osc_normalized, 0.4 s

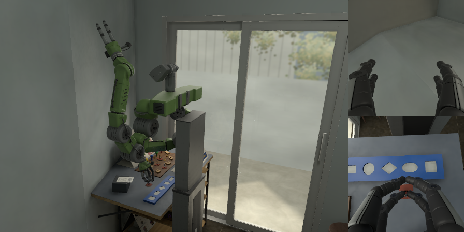R 213 -56 94, -42 -1 -91, -1 100 -1, 0, tips 18 -7 146, 18 6 146, -18 9 147, -18 -9 147. L 261 287 1103, 66 -31 68, 26 -76 -60, 126, tips 18 74 147, 18 -74 147, -18 -74 147, -18 74 147. Base. Camera -722 1450 1099, 43 -86 -28, -89 -45 2

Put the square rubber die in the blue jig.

[-0.373, 0.444, -0.097, 0.005, -0.038, 0.033, 1.00, 0.000, 0.000, 0.000, 0.000, 0.000, 0.000, 0.000, 0.000, 0.000, 0.000, 0.000, 0.000, 0.000, 0.000, 0.000, 0.000, 0.000, 0.000, -1.00, 0.000, 0.000, 0.000, 0.000, 0.000, 0.000, 0.000, 0.000, 0.000, 0.000, 0.000, 0.000, 0.000, 0.000, 0.000]
